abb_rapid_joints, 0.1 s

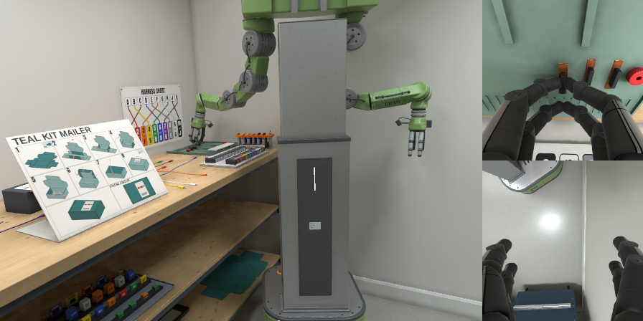R joints 98 -47 71 74 138 122 67, 40 -478 37, 0 0 -100, 89 -46 0, 126, tips 18 -74 147, 18 74 147, -18 74 147, -18 -74 147. L joints 41 17 35 44 23 -98 -34, 493 591 45, 10 24 -97, -92 40 0, 1, tips 18 8 147, 18 -9 147, -18 -4 146, -18 7 146. Torso joints 808. Base. Camera -1508 200 370, 97 6 -22, 5 -100 -5
T_ROB_R: MoveAbsJ [98.3,-47.1,70.8,74.5,138.0,121.8,67.4], vmax, fine, tool0;
T_ROB_R: g_MoveTo 126.1;
T_ROB_R: Set_thumb [18.4,-73.8,146.7];
T_ROB_R: Set_index [18.4,73.7,146.7];
T_ROB_R: Set_middle [-18.4,73.7,146.7];
T_ROB_R: Set_ring [-18.4,-73.7,146.7];
T_ROB_L: MoveAbsJ [40.7,16.9,34.6,43.8,23.3,-98.2,-34.0], vmax, fine, tool0;
T_ROB_L: g_MoveTo 0.7;
T_ROB_L: Set_thumb [18.3,8.1,146.5];
T_ROB_L: Set_index [18.4,-8.6,147.0];
T_ROB_L: Set_middle [-18.4,-4.2,146.3];
T_ROB_L: Set_ring [-18.4,6.7,145.9];
Set_torso [807.9];
Set_base [0.0,0.0,0.0];

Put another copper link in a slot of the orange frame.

T_ROB_L: MoveAbsJ [40.6,16.6,35.6,44.0,24.0,-99.6,-33.4], vmax, fine, tool0;
T_ROB_L: g_MoveTo 0.0;
T_ROB_L: Set_thumb [18.3,-3.0,141.6];
T_ROB_L: Set_index [18.4,8.5,139.3];
T_ROB_L: Set_middle [-18.4,11.2,138.4];
T_ROB_L: Set_ring [-18.4,-6.6,139.1];
Set_base [-0.1,0.0,0.0];
